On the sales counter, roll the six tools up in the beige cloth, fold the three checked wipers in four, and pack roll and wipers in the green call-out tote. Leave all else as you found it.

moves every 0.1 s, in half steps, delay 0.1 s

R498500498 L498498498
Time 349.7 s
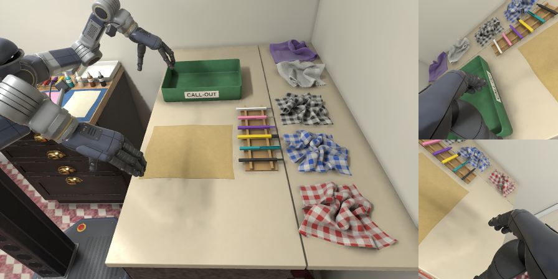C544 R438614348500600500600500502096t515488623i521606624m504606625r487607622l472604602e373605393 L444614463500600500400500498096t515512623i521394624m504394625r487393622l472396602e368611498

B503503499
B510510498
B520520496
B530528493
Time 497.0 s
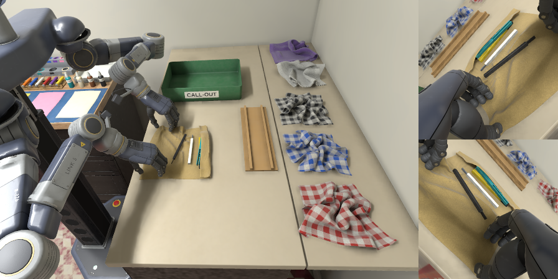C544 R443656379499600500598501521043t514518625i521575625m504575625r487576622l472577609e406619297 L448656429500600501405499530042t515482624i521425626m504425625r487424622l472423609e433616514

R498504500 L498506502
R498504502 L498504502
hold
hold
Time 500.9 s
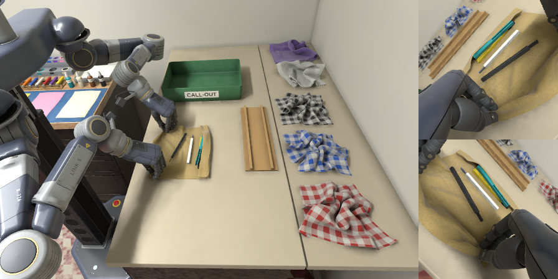C544 R445657380499600500598501521000t514539626i521554626m504552626r487547622l472550609e407620298 L450657428500600500405500530000t514463626i521450626m504449626r487453622l472451609e433617513

Rt502523492i498488495m500493496 L500506502t507457476i497524488m501512493
Rt504538484i497482492m501490494 L500506502
Rt506548476i497477489m501488493 Li497524488
hold
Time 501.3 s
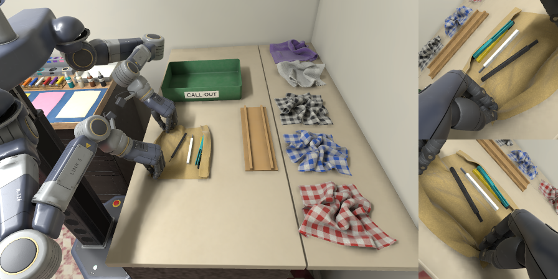C544 R446657380499600500598501521000t514543625i522551626m504549626r487547622l472550609e407620298 L450658428500600500405500530000t514460625i522449626m502450625r487453622l472451609e433617513

Lt506459477
hold
Rt506536479
hold
R498502500 L500502502
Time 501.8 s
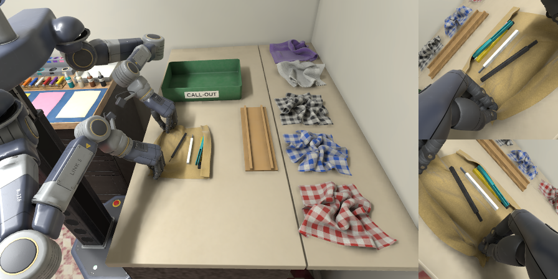C544 R446658380500600500598500521000t515549624i522550626m507548625r487547622l472550609e407620298 L450658428500600500405500530000t514460625i521449626m502450625r487453622l472451609e433617513

R500498500 L500500502
R500492500 L500494502
R502488500500500498500 L500488502
R502482500 L500484502
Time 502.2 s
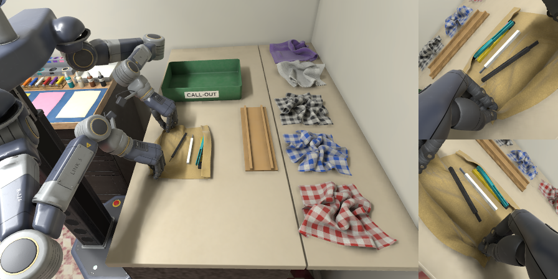C544 R446657380499600500598501521000t515549624i522550626m507548625r487547622l472550609e407620298 L451657428500600500405499530000t514460625i521449626m502450625r487453622l472451609e433617513

R504480498l500499500 L502480502
R508482498 L504480502
R508484498 L506482502
R510482498 L508482500
